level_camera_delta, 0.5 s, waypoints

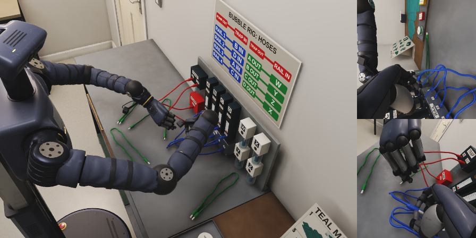R 46 1016 893, -13 99 -10, -26 6 96, 0, tips 18 36 106, 19 56 108, 6 45 62, -10 43 56, -22 41 51. L -25 973 940, 70 68 22, -30 0 95, 12, tips 15 -28 124, 16 -66 125, 6 -43 74, -10 -40 66, -21 -39 60. Base. Camera 1157, 0 71 71, 100 0 0

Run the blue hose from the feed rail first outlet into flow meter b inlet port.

R485507546506496502501t502514492i503487492m500500500r500501499l501499500 L500500500500500500499t500501500i500500500m500500500r500500500l500500499 B500500500
